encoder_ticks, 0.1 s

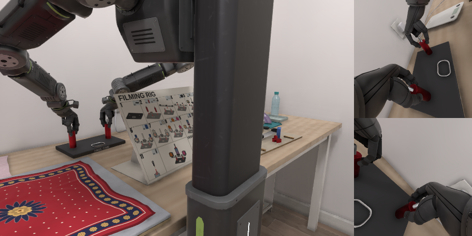R joints 62 27 -95 77 29 -50 74, 593 -105 84, 0 0 -100, 100 4 0, 21, tips 13 24 105, 20 56 105, 5 58 106, -8 34 48, -18 34 44. L joints 68 23 -103 66 80 -26 -1, 588 60 83, -1 2 -100, -67 75 2, 20, tips 15 -22 104, 20 -54 105, 5 -56 104, -8 -34 48, -18 -34 44. Torso joints 842. Base. Camera -361 460 356, 66 -72 -22, -74 -67 1
2748,2357,966,2924,2378,1478,2892,21,13,24,105,20,56,105,5,58,106,-8,34,48,-18,34,44,2817,2314,876,2794,2954,1749,2031,20,15,-22,104,20,-54,105,5,-56,104,-8,-34,48,-18,-34,44,842,0,0,2048

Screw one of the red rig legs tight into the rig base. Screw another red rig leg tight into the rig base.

2724,2284,1009,2878,2339,1269,3120,6,14,30,103,19,52,104,5,51,104,-8,34,48,-18,34,44,2757,2256,1038,2605,3277,1563,1372,6,11,-30,102,20,-52,104,5,-52,103,-8,-35,47,-18,-34,44,841,0,0,2048
